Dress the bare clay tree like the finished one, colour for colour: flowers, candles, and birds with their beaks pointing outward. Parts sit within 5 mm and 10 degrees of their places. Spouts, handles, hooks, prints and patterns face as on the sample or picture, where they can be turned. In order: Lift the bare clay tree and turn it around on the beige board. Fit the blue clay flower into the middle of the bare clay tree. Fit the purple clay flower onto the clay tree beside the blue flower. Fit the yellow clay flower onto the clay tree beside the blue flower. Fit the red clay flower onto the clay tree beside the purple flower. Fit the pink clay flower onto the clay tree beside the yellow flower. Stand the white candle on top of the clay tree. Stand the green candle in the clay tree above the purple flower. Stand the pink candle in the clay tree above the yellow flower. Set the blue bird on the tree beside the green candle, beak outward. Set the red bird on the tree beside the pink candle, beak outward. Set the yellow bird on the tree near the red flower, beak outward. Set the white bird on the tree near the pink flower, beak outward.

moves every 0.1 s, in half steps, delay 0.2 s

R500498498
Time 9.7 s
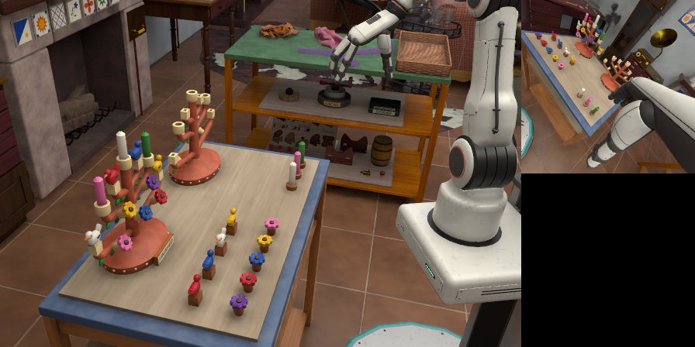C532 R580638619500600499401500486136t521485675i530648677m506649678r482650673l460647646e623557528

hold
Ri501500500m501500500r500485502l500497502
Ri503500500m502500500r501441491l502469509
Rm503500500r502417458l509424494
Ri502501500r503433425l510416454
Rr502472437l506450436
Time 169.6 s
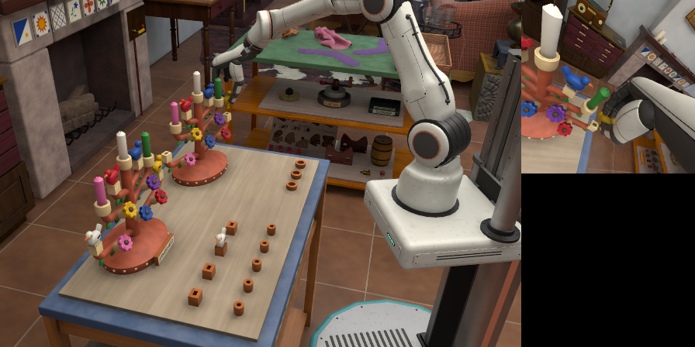C532 R477670648500600501413500549013t521550676i533584678m508584677r486561579l469560572e575568566

hold
hold
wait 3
R503498496500498502500
R501502492499498504500
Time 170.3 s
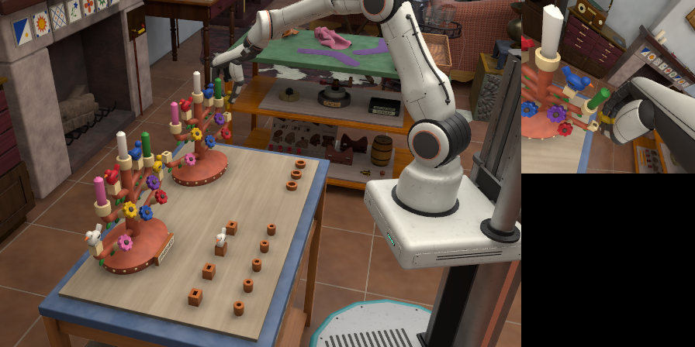C532 R477670648500600501413500549013t521550676i533584678m508584677r486561579l469560572e575568566

R502504490497498504500
R500506490497500504500
R501506492499500504500
R503506494
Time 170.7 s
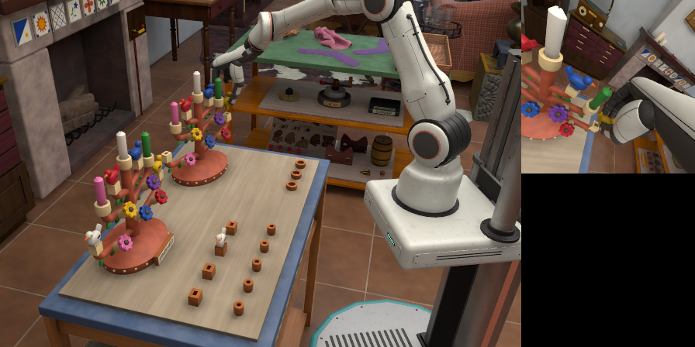C532 R477671647498600500412498548013t521550676i533584678m508584677r486561579l469560572e576568566

R502506498
R502510498
R502510498
R502510498
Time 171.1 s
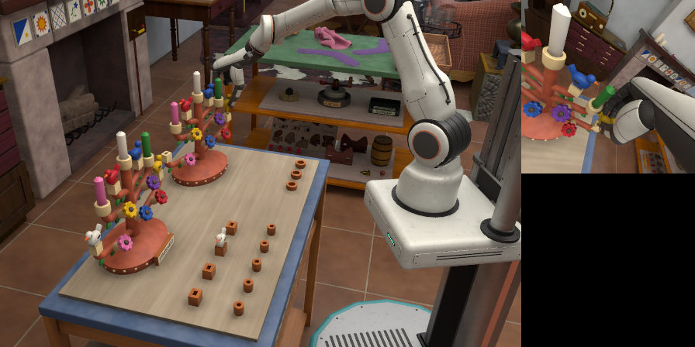C532 R476673646496600499412497548013t521550676i533584678m508584677r486561579l469560572e576568566

R502510498
R500510498
R500508498
R502508498
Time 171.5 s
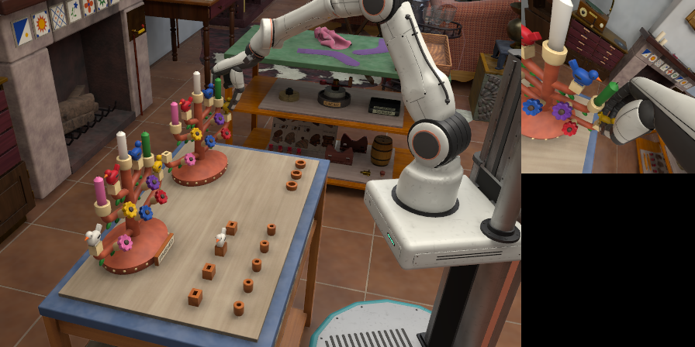C532 R477676646497600499412497548013t521550676i533584678m508584677r486561579l469560572e575569566

R502510498
R502510498
R501508496
hold
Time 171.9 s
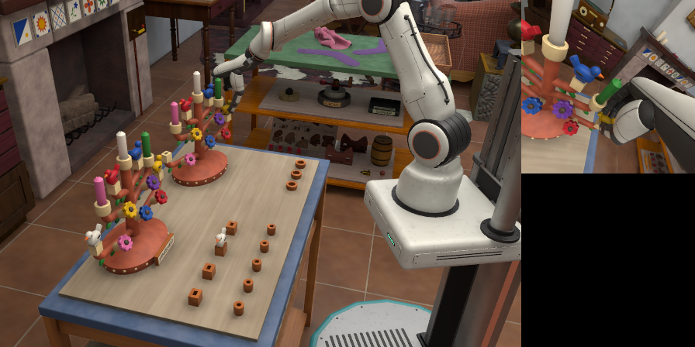C532 R476678646496600499412497548013t521550676i533584678m508584677r486561579l469560572e574569567

hold
R500498498
Rt501518494m500491496
hold
hold
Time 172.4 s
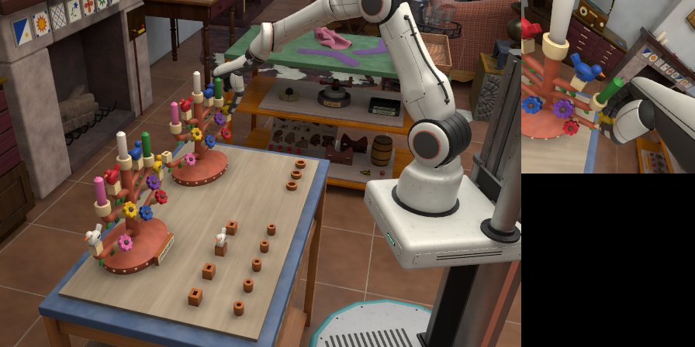C532 R476678646496600499412497548013t521550676i533584677m508584677r486561579l469560572e574569567

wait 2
Rt500509497i499495498m500495498
Rt501500500i500499500m500499500
Rt500499500i500501500m500501500
Rt500499500i500502500m500502500
Rt500499500i500503500m500503500
Rt500498500i500503500m500503500
Rt500493500i500506500m500507500r500498505l501497503
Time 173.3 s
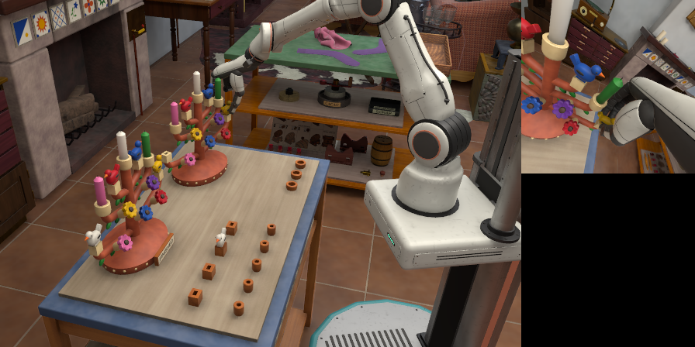C532 R476678646496600499412497548017t521547676i533586678m509586677r486561579l469560572e574570567

R502488498500502500500l500498504
R502466498r500496506l501498508
R504438499t500497500i501503500m500502500r500499508l501499505
R506414499r500499506
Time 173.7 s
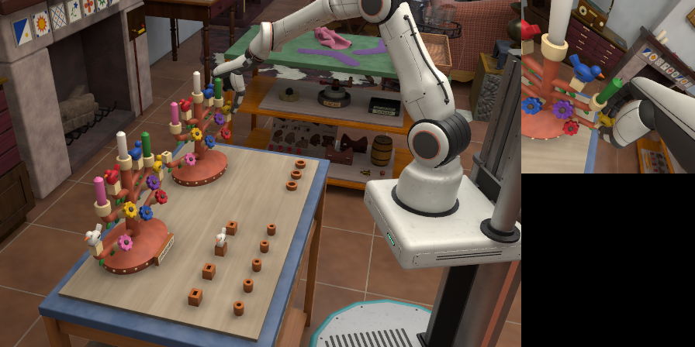C532 R476677646497600499413497549030t521541676i533592678m509593677r486559584l469557576e574569567

R509396497502500502500t500498501r500501505l500500502
R511382494507504505500r500500503l500500502
R517382484509508505500r500500503l500500502
R523388467508508503500t501500500l501500502
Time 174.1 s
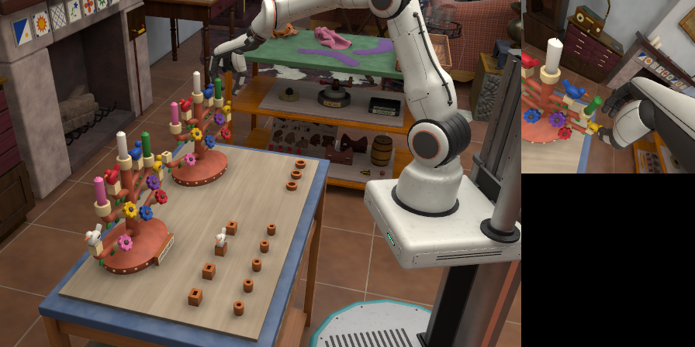C532 R477655646494600502413494550035t521538677i534595678m509594678r486557592l469556582e581563560

R527406445504508499500
R523440415499506494500l501499502
R515476391496504489500
R504504381494502487500
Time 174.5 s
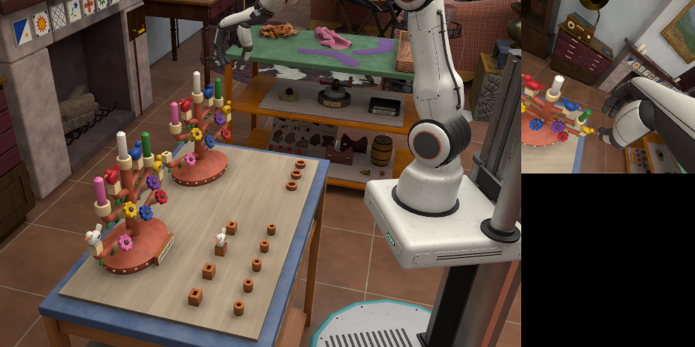C532 R483635635494600506417492555035t521538677i534595678m509594678r486557594l470556584e591556547

R498520380494500485500
R494532380494498483500
R490534381496496483500
R487538383496496483500
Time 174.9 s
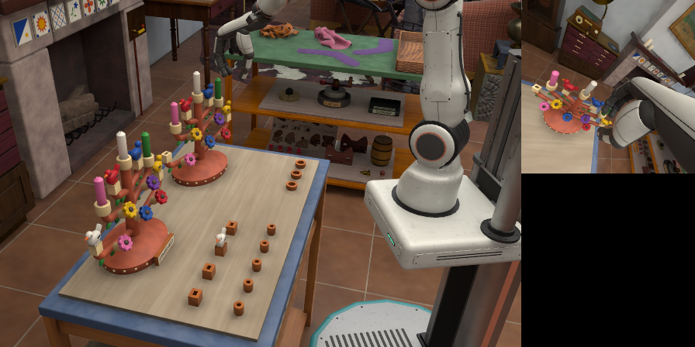C532 R484638610504600503417501556035t521538677i534595678m509594678r486557594l470555585e597554538

R485540382498494486500
R484542382502492486500
R484542382504492486500
R483544384504492486500
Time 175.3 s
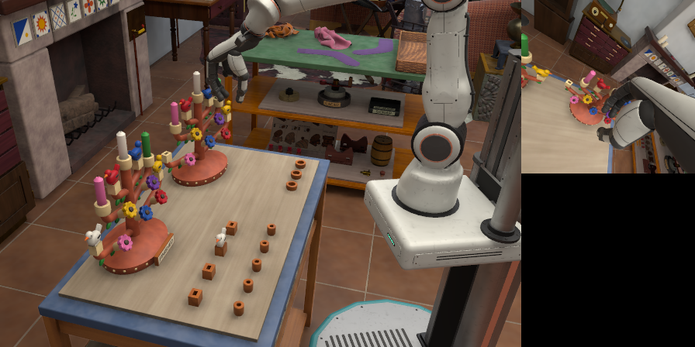C532 R482645588513599504416509553035t521538677i534595678m509594678r486557594l470555585e598553534

R485546386506490489500
R485544386507490491500
R487546385509490491500
R487550385511488494500
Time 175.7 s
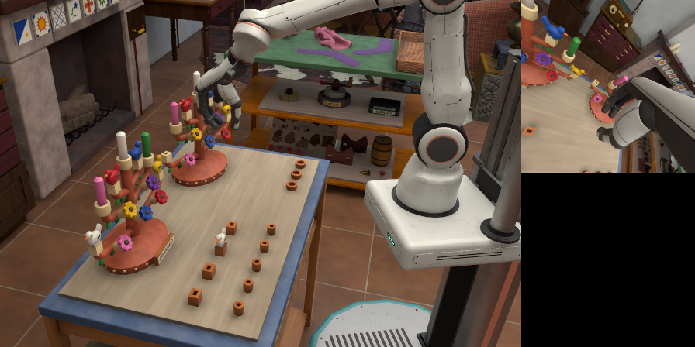C532 R479656561522597512413514548035t521538677i534595678m509594678r486557594l470555585e593554531

R487550389511486496500
R489552389513488496500
R491556389514488498500
R492560390514486500500
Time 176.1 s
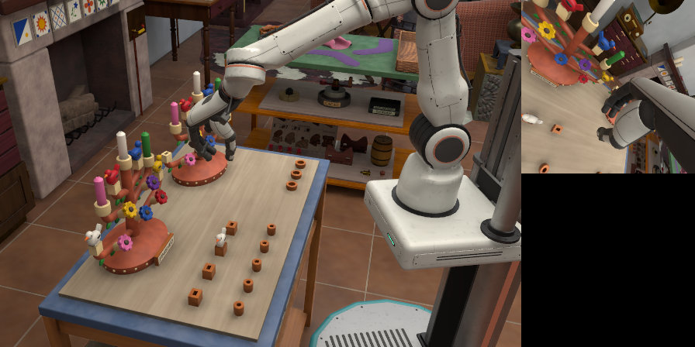C532 R477665540524594523410513542035t521538677i534595678m509594678r486557594l470555585e588555527

R498564394514486500500
R501568399514486500500
R504570410512486500500
R505568428508486499500
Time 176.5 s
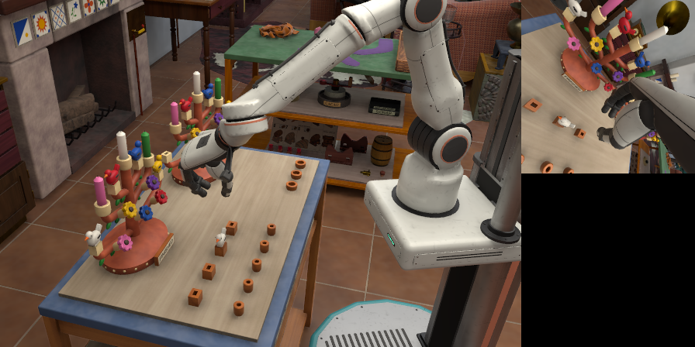C532 R475678517522590537407509534035t521538677i534595678m509594678r486557594l470555585e578559518

R508560451505490497500
R508548471503494494500
R506530487
R505514497
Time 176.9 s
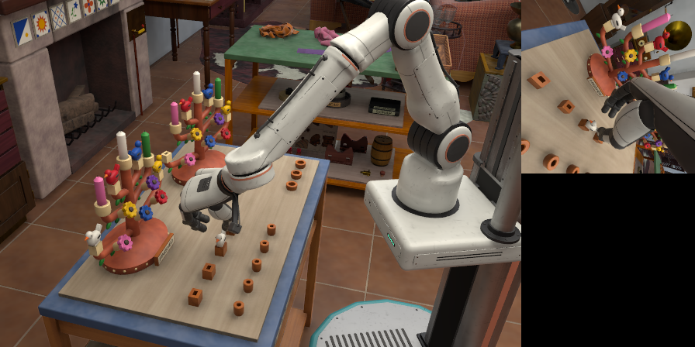C532 R476692503520587546404508527035t521538677i534595678m509594678r486557594l470555585e569565507

hold
R502498502500500500500
hold
hold
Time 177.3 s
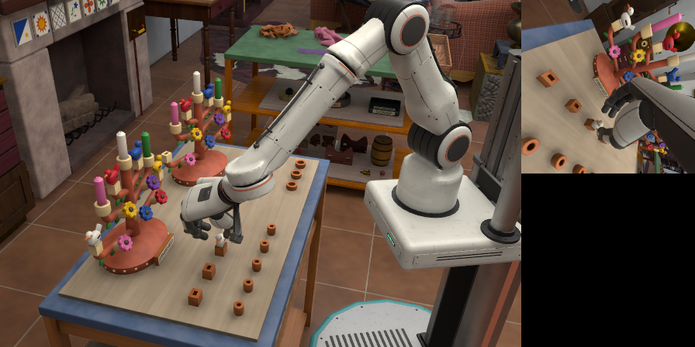C532 R477695502521586546404509526035t521538677i534595678m509594678r486557594l470555585e567567505

hold
hold
R501498504
R501498506
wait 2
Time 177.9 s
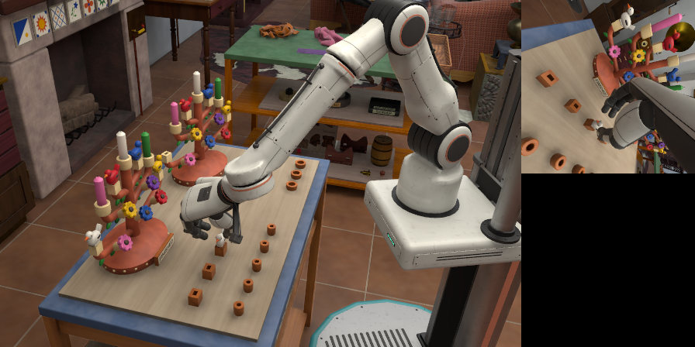C532 R477695502521586547404509526035t521538677i534595678m509594678r486557594l470555585e567567505

hold
R505510509
R507524517
R511536524
R511538524500498500500t500503500i500499500m500498500
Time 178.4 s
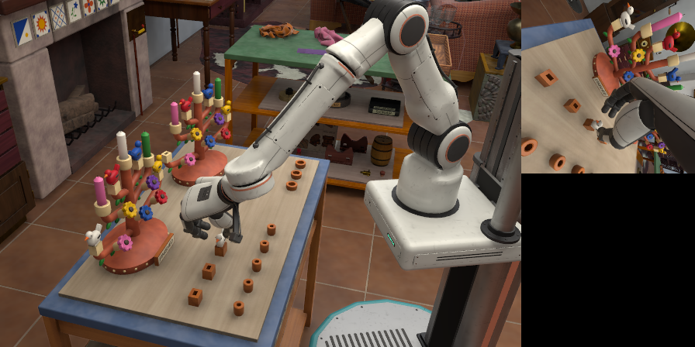C532 R477697503521586547404509526035t521538677i534595678m509594678r486557594l470555585e566568505

R509530522t500505500i500497500m500496500
R508520515t500507500i500494500m500493500
R505510509i500490500m500496500
R503504505t500504500i500496500m500496500
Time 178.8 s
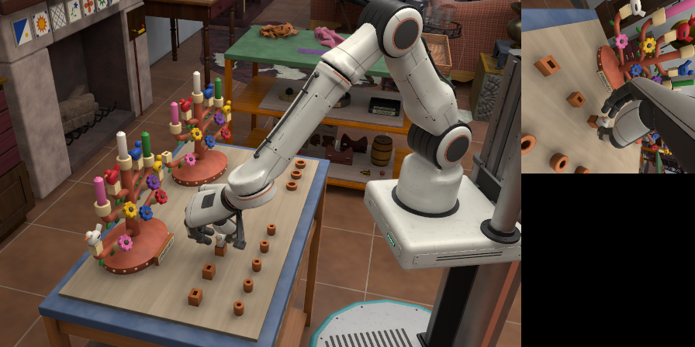C532 R479704508521586547404509526029t522542677i534593678m509591678r486557594l470555585e564569506

Rt500504500i500496500m500496500
Ri500497500m500496500
Rt500504499i499498500m500499500r500500499l500500499
Rt501511496i499495498m500497498r500500496l500501497
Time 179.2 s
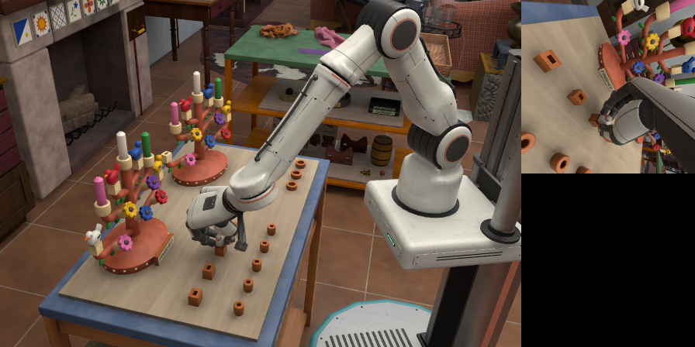C532 R479706508521586547404509525017t522547677i534586678m509585678r486557594l470555585e563569506

Rt502519493i498491497m500493496l501500496
Rt502519493i498490496m499492496r500500496l501501496
Ri498489497m499492497r500500496l501501496
Rr500500496
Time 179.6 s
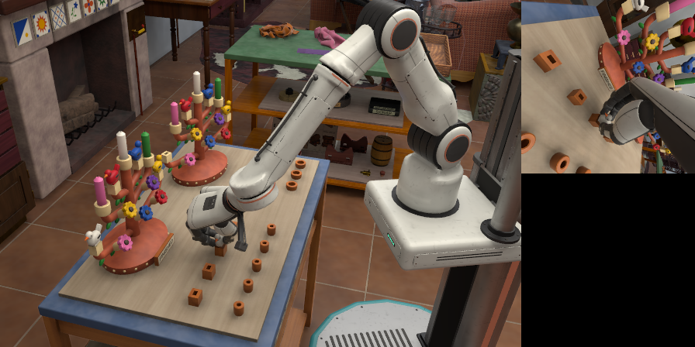C532 R479706508521586547404509525013t521550676i534585678m509584677r486557591l470556582e563569506

Rr500501496l500501497
Ri498489496r500501496l500501497
hold
R502496500r499501496l500501497
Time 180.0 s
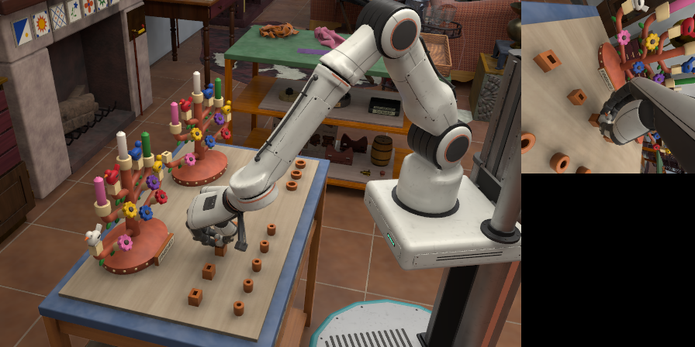C532 R479706508521586547404509525012t521551675i534585678m508584677r486557586l470557577e563569506

R502478502
R502454502
R500426510497502504500r500502498l500501499
R497408520497502506500
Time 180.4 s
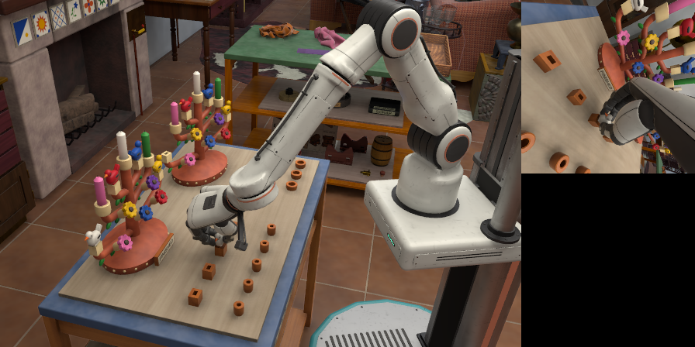C532 R479704508520586547404509526012t521551675i533584678m508584677r486558581l469559574e564569506

R489400543497506506500
R482402566497508504500r499502499
R474410581499510504500
R471420587502510502500
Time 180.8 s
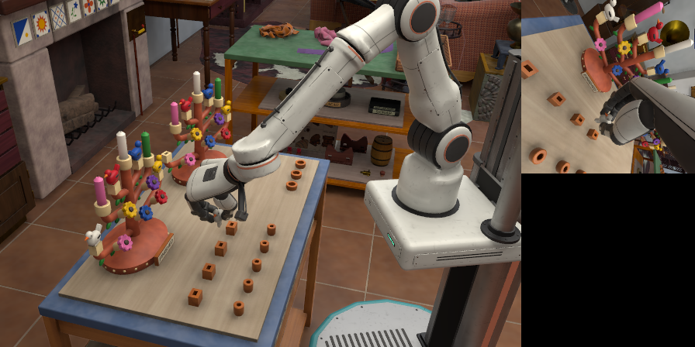C532 R477684514518588544404506528012t521551675i533584678m508584677r486560580l469560573e576560515

R464430592502512500500
R457436597502512500500
R449448597502512500500
R441458596504510501500
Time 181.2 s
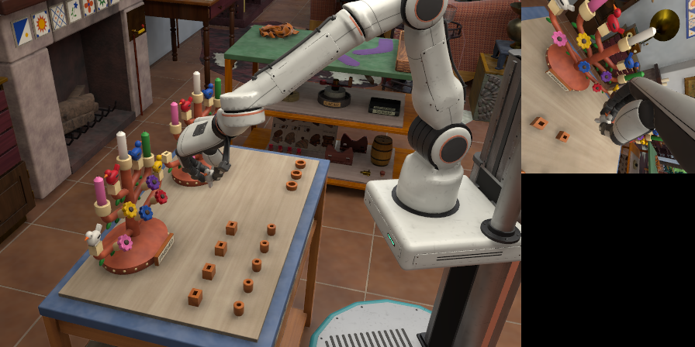C532 R471669530520588543406505534012t521551675i533584678m508584677r485561579l469560572e578559520

R431474593504510501500
R424490588502508498500
R417510582503506496500
R418524575503504496500
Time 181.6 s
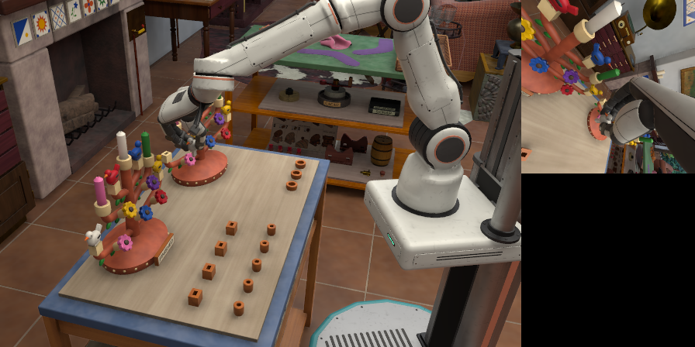C532 R458660551524588541410505542012t521551675i533584678m508584677r485561579l469560572e570562524

R430538564502504498500
R447540555504502501500
R469536542504502501500
R483526530
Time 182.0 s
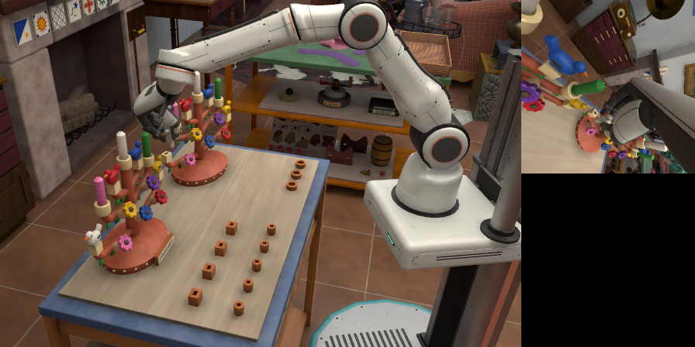C532 R439665568531587540412509547012t521551675i533584678m508584677r485561579l469560572e549577530

R494514515502500502500
hold
R500498498
hold
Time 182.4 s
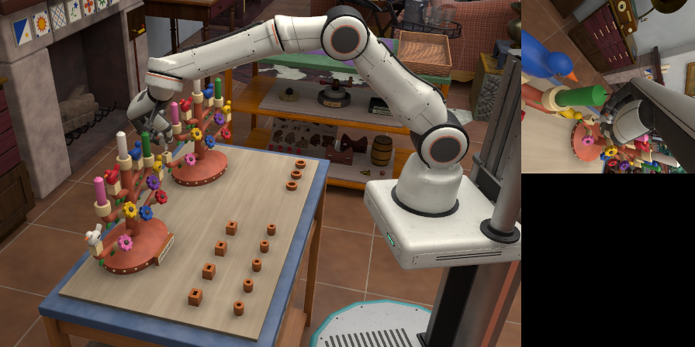C532 R436670574531586540413509548012t521551675i533584678m508584677r485561579l469560572e546580532

hold
hold
hold
Rt503517495i498488496
hold
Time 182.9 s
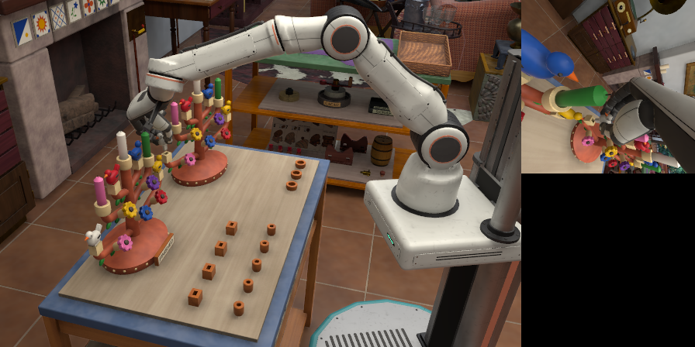C532 R435670574531586541413509548012t521551675i533584678m508584677r485561579l469560572e546580531

hold
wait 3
R502498498
hold
R502498498
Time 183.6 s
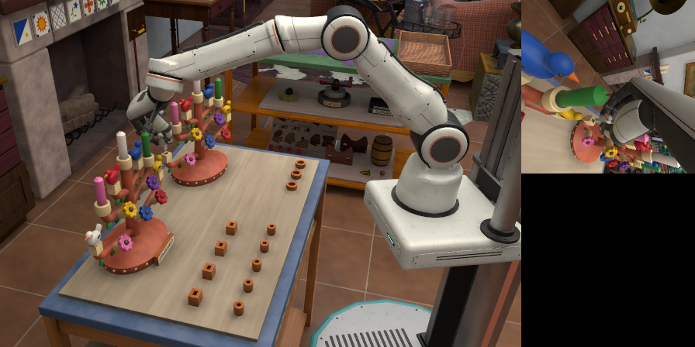C532 R435670574531586541413509548012t521550676i533584678m508583677r485561579l469560572e546580531

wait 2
R504500503500502502500
R505502505501502506500
R507504507500502510500
R507506505500500510500
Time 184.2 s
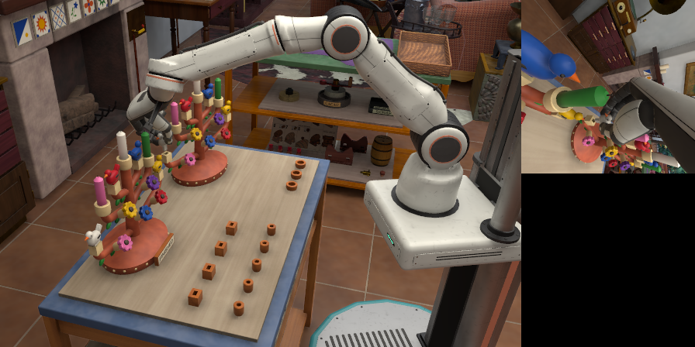C532 R435670573530586541413508548012t521550676i533584678m508583677r485561579l469560572e546580531

R506508503
R504508501
R502508500
R502510500
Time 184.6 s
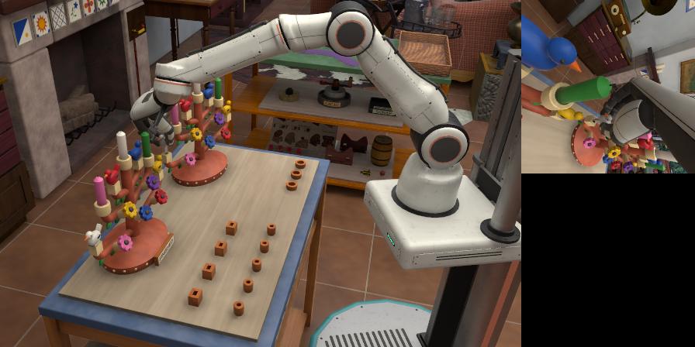C532 R436673575525588541413503548012t521550676i533584678m508583677r485561579l469560572e549577532

R502510498
R502510498
R502510498
R502510498
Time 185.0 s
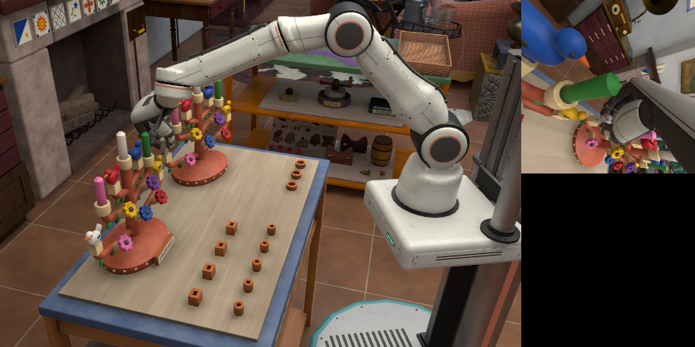C532 R436674575525588541413503549012t521550676i533584678m508583677r485561579l469560572e548578532

R502510498
R502512498
R502512498
R502510498
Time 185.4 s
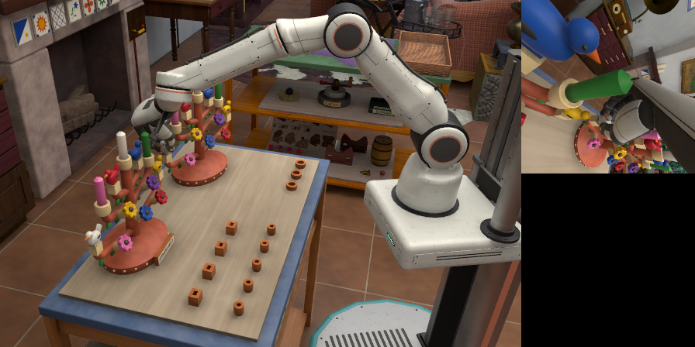C532 R436677575526588541413503549012t521550676i533584678m508583677r485561579l469560572e548578532

R502506498
R502498500
hold
hold
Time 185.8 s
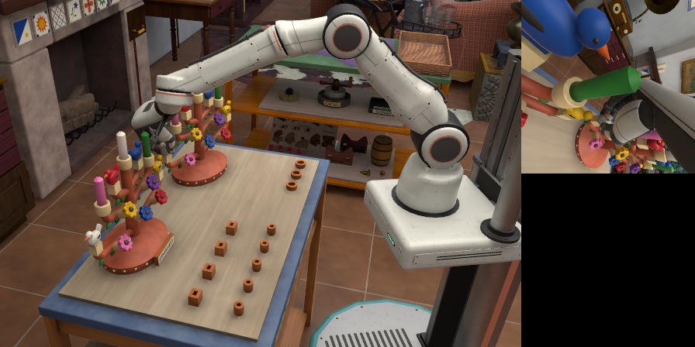C532 R436678575525588541413502549012t520550676i533584678m508583677r485561579l469560572e547579532

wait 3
R502498498t503515495i498490496m500495497
Rt501506498i499496498m500498499
R502500498500502500500t500499500i500501500m500501500
Rt500499500
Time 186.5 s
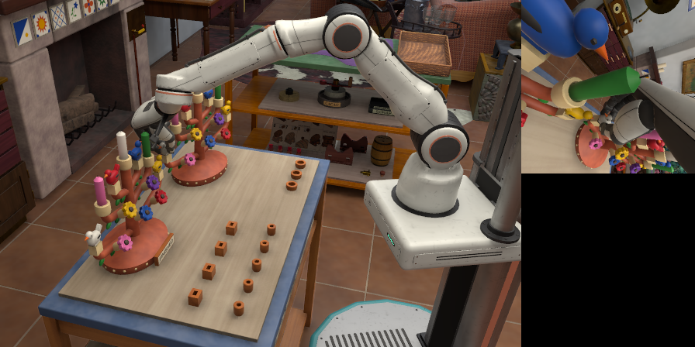C532 R436678575526588541413503549012t521550676i533584678m508583677r485561579l469560572e547579532

Rt500498500i500501500m500502500
R502498498t500498500i500502500m500502500
Rt501495500i500505500m500505500r500500501l500500501
R501492496t501493500i500507500m500508500r500499502l500500504
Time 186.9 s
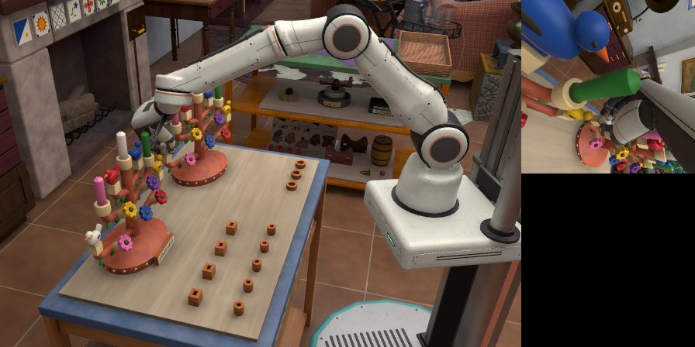C532 R436678575526588541413503549016t520548676i533586678m508585677r485561579l469560572e547579532

R495476491t501494501m500506501r500497508l501497507
R493454483m501503501r500498505l502495506
R494432475r500498509l501498506
R511422467t500495500i500504500m500504500r500499507l501499504
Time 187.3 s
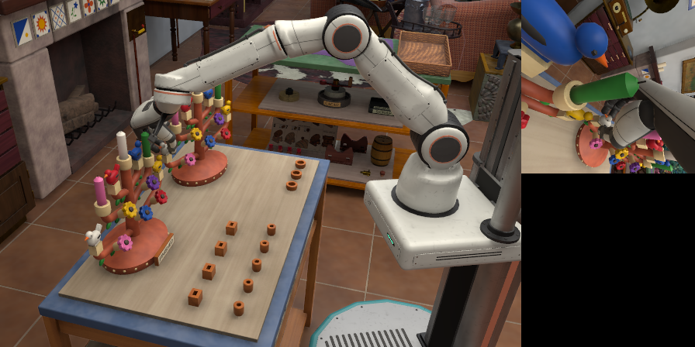C532 R435675573526588541413503549031t521540676i533593678m508593677r486559585l469557578e547578531

R539422457t500490500i500510500m500510500r500499506
R567438447500500500500t500485500i500514500m500514500l501500502
R584464442t500484500i500516500m500516500
R592490437t500483500i500517500m500517500
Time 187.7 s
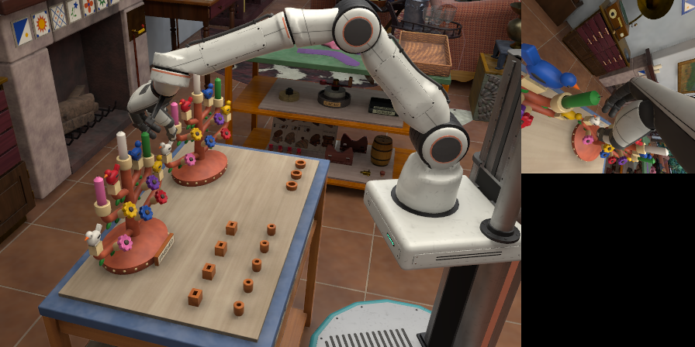C532 R438662566525588541413502549042t521535677i533598678m509598678r486557593l469555583e553573528

R594510437t500483500i500517500m500517500
R592524437t500487500i500513500m500513500
R588536441
R581540446
